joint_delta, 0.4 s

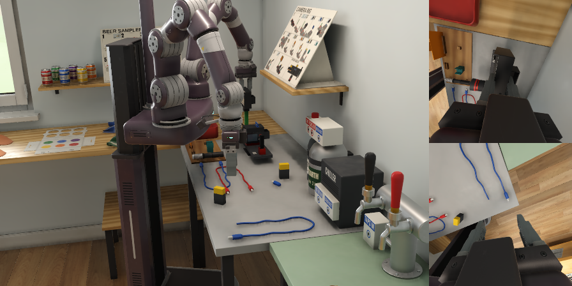R joints 38 -1 44 108 0 29 -45, 292 -367 228, 0 1 -100, 12 -99 -1, 71. L joints 67 19 28 92 -1 41 44, 214 554 251, -1 1 -100, 94 35 -1, 26. Torso joints 738. Base. Camera 526 -1746 766, -19 93 -31, 98 19 -4

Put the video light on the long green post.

L500500502501500497501512 B500500500
